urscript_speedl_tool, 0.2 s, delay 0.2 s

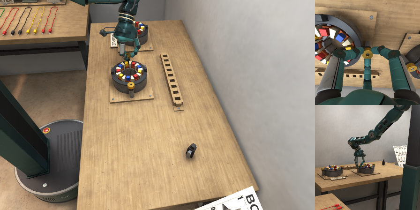R -111 579 747, 0 100 -1, 28 1 96, 22, tips 0 -19 151, 17 10 152, -17 10 151. Base. Camera 665, 4 78 62, 100 -5 0

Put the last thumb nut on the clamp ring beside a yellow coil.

speedl(in_tool([-0.001, 0.000, 0.002, -0.02, 0.02, 2.08]), a=5)
rq_move(242)
set_thumb([0.000, 0.000, 0.000])
set_index([0.000, 0.000, 0.000])
set_middle([0.000, 0.000, 0.000])
set_base([0.000, 0.000, 0.00])
